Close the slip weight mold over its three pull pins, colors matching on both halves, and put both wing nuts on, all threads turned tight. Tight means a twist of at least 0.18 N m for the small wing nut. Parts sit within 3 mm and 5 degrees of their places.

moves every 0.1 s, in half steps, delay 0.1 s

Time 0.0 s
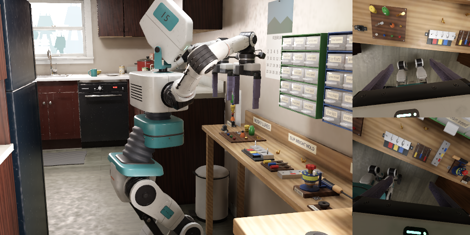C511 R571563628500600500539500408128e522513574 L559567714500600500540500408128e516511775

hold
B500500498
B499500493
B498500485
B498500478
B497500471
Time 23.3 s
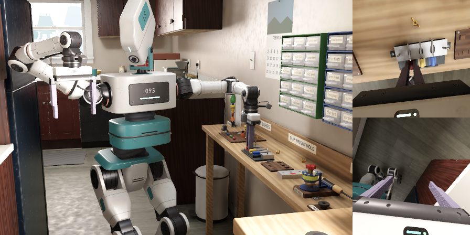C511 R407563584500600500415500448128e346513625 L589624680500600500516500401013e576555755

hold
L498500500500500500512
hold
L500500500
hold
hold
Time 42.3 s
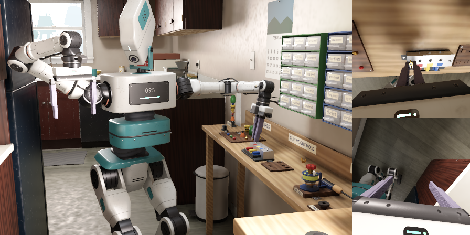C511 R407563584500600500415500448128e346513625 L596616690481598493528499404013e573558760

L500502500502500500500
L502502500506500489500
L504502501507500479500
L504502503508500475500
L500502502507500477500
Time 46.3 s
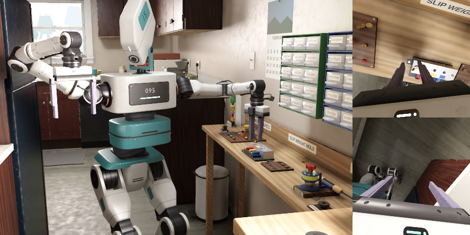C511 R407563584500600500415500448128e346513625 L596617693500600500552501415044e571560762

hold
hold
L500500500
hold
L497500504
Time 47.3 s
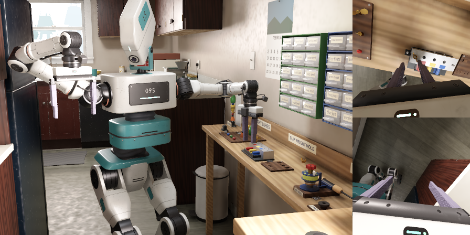C511 R407563584500600500415500448128e346513625 L590617691500600499551499414045e570561763

L489500521
L489500523
L489500525
L486500526e491514509
L484500530
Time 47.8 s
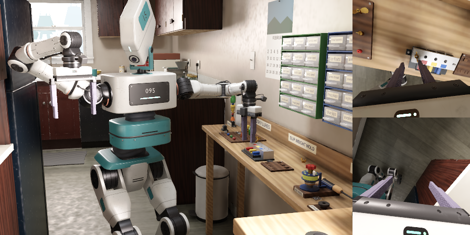C511 R407563584500600500415500448128e346513625 L589617692501600497551497414047e568563766

L483500532506498503507
L500498502500500500500
hold
L497498504
L497500504
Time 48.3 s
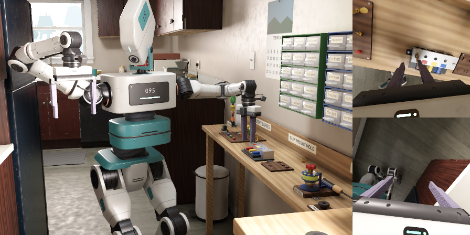C511 R407563584500600500415500447128e346513625 L589617692501600496551496414045e568563766

R498500502
hold
L498496502502500500510
L501482496502500500505
L506464485
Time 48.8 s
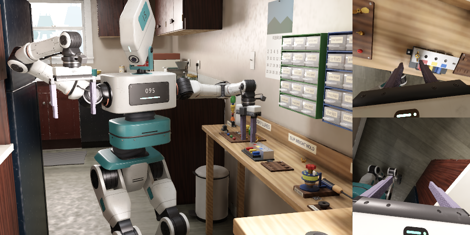C511 R407563585500600500415500448128e346513625 L589615692501600497551497414055e569563765

L501448464503502494500
L494438443506504487500
L486436423511508481500
L488442410513510476500
L516460401514510474500
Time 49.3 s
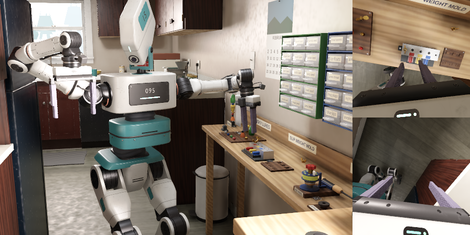C511 R407563585500600500415500448128e346513625 L587601677512599502547496412050e578553753

R502500498 L548478402514510474500e529428381
L573498411514510474500
L592516422512510471500
L601536437512510471500
L606548450512510473500
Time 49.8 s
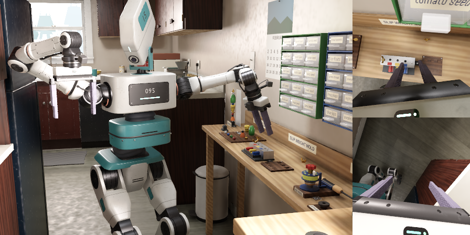C511 R407563584500600500415500448128e347513625 L604599653538592513538498408050e585537722

L606556462512510473500
L605558468512510473500e499512447
L596556475509510477500
L583552481509508481500
L561544494506506487500
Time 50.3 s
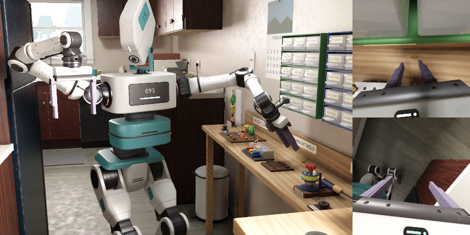C511 R407563584500600500415500448128e346513625 L630614643558579519530501405050e585539704

L538532503
L519516507
hold
L502502502
hold
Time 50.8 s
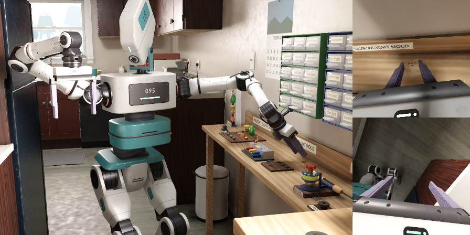C511 R407563584500600500415500448128e346513625 L637619643561577519528501404050e585543700

hold
L502502500
L512512504
L521524507498500500500
L525530508
L523528507
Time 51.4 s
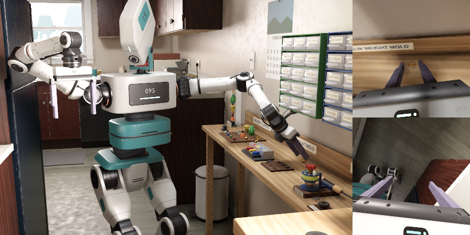C511 R407563584500600500415500448128e346513625 L640623644561577519529500404050e585545701

L514514502
L504504501
hold
hold
L500500500500500500460
L500500500500500500460
L500500500500500500460
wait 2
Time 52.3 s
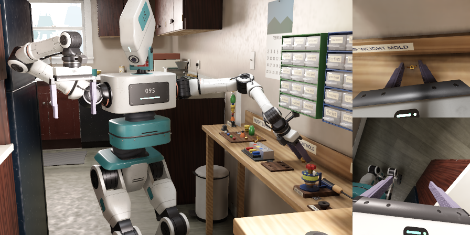C511 R407563584500600500415500448128e346513625 L643626644562577518528500404039e585546700

L500500500500500500490
L494492497500500500490
L483478494500500500490
L460462499
L434452511
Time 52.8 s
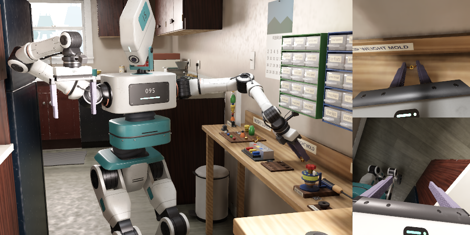C511 R407563584500600500415500448128e346513625 L641624644562577518528500404034e585545701

L412448524
L396452536
L393456542
L399460543e498480530
L421480534e498486516
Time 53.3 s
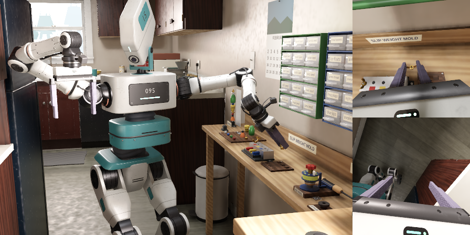C511 R407563584500600500415500448128e347513625 L617611651562576517528499404034e586540711

L453510520e500498500
R500500500 L479522509
L492514503500500500500
hold
L500502500
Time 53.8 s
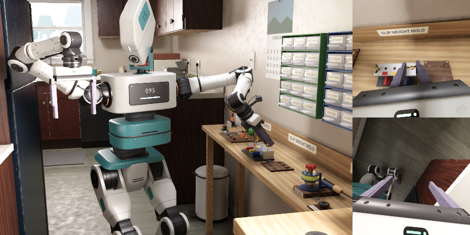C511 R407563584500600500415500448128e346513625 L605610656562576518528500404034e586539713

hold
hold
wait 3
L500498498
hold
hold
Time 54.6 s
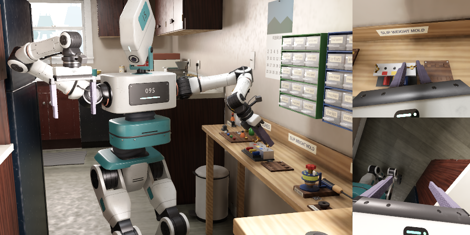C511 R407563584500600500415500448128e346513625 L605611656562576518528500404034e586539713

L500500500
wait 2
L500504500
L500508502
L500510502
L500508500
L500508500
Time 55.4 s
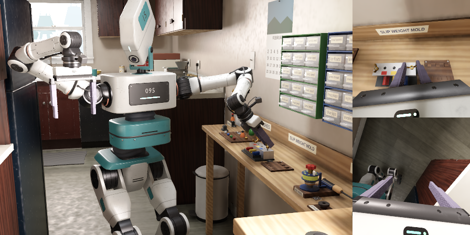C511 R407563584500600500415500448128e346513625 L605612656562576518528500404034e586539713

L500510500
L500508500
L500506500500502500500
L498502498500516500500
L498502498500532500500
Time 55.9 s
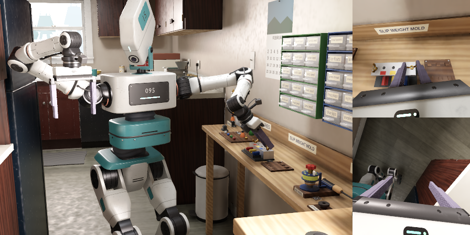C511 R407563584500600500415500448128e346513625 L606614656563576515524500403034e586540714

L499502496500548502500
L499504494500556502500
L499502494500552502500e492536590
R500500500 L499502496500540502500
L498502498500524500500
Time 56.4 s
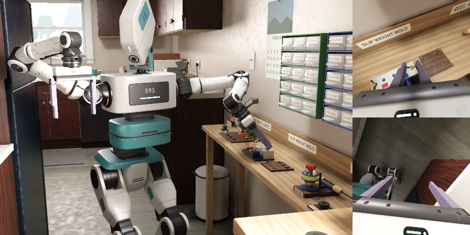C511 R407563585500600500415500448128e346513625 L606614655563576487480500402034e585547734

L498502498
L498502500
hold
L498502500500500502510
hold
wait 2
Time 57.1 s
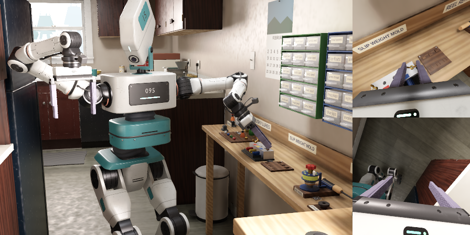C511 R407563585500600500415500448128e346513625 L606614655563576484476500403034e584547736

hold
hold
L500500500500500502500
L500504502504500515500
L498508502508498529500
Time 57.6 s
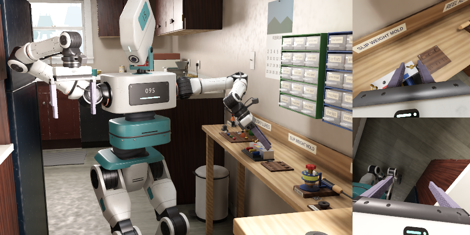C511 R407563585500600500415500448128e346513625 L605615655559580485476500403044e584547736

L494508501509498536500
L492508501509500538500
L492508503507500537500
L490506503508500533500
L475502503505502521500
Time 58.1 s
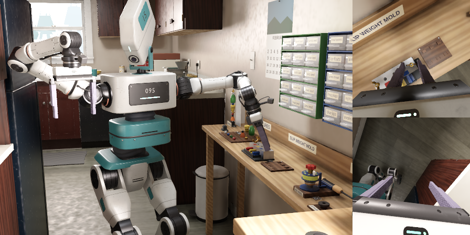C511 R407563585500600500415500448128e346513625 L603617655532595492477500403044e584546736

L463500503
R500500500 L479500493
L507500481500498498500
L541502477500492500500
L559502480500486500500e505484466
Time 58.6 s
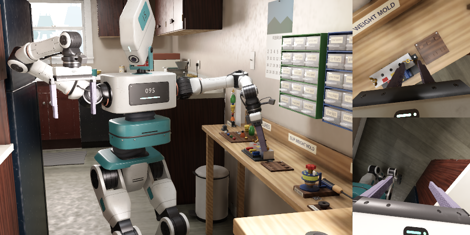C511 R407563584500600500415500448128e346513625 L602617653526596495479500402044e585545731

L546500462498482500500e507482452
L507498447500482500500e506484438
L457500462500484500500e503486452
L427500486498484498500
L444498529498482500500
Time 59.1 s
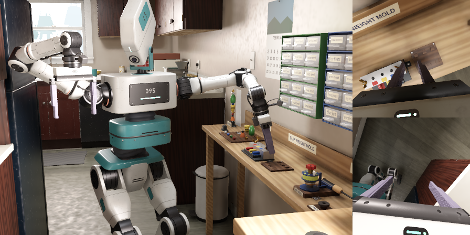C511 R407563584500600500415500448128e346513625 L602617645527596499493501400044e586541720

L489498551498484500500
L542502544500490500500
L572502518
L562500476
L517502448
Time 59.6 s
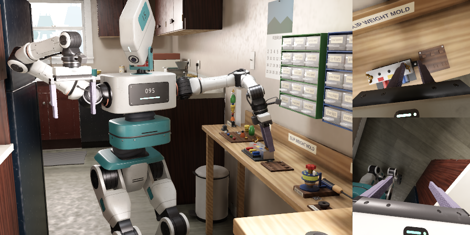C511 R407563585500600500415500448128e346513625 L607617651527596501503500400045e586543726

L460498450e502484458
L422498477e499486480
L432500523
L483498552
L538502546
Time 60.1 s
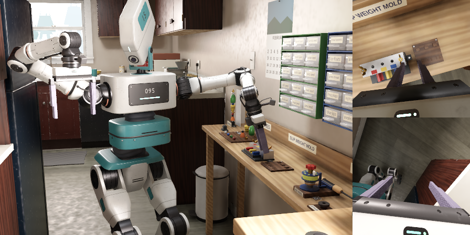C511 R407563584500600500415500448128e346513625 L598616648528596500502500400044e586540720

L572502518502498502500
L560500476
L517502448
L462498450
L424498477e498484482
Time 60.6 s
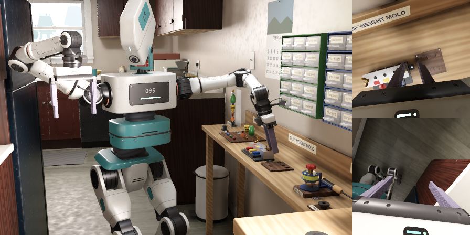C511 R407563585500600500415500448128e346513625 L608617646527596502503501400045e586541721

L430500523
L481498550
L538504546
L572502518
L560500476
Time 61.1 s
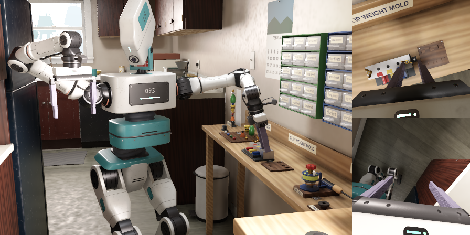C511 R407563585500600500415500448128e346513625 L606617652527596501503500400044e586542726

L517500448
L462498450
L423498475
L428500522
L475498553
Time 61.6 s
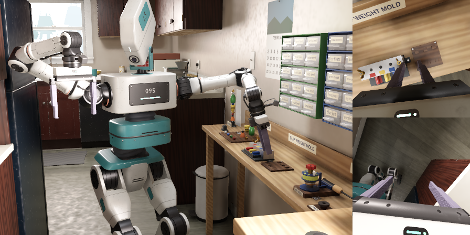C511 R407563584500600500415500448128e346513625 L598617646528596501502500400044e586541720

L496502546
L499500520
hold
hold
hold
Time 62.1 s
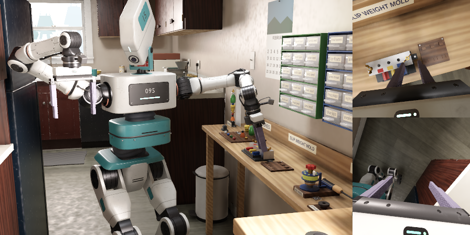C511 R407563584500600500415500448128e346513625 L598617652527596501503500400044e586542726

L504500501
L510500501
L514500500
L516500498
L517498494498502498500
L517498494e498490500
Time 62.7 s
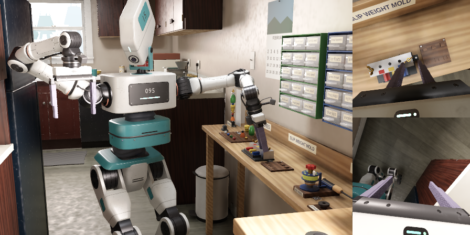C511 R407563585500600500415500448128e346513625 L600617654526596502504501400045e586543727

L517498492e498490500
L516498490
L516496490
L516496490
L516496490
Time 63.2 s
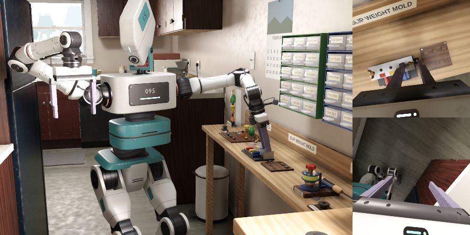C511 R407563585500600500415500448128e346513625 L603617654527596502504502400045e585542727

L516498490
L516498490
L516498490
L516496490
L516496490
